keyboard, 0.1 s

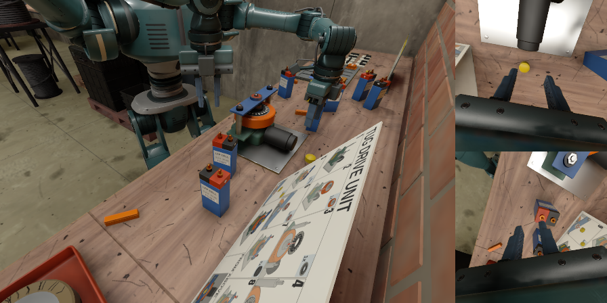R -43 232 473, 1 100 0, 100 -1 7, 27. L 256 318 540, -1 100 0, 64 1 77, 47. Base. Camera 1315, 1 64 77, 100 -1 0

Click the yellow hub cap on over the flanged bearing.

L> d5 f17 s8
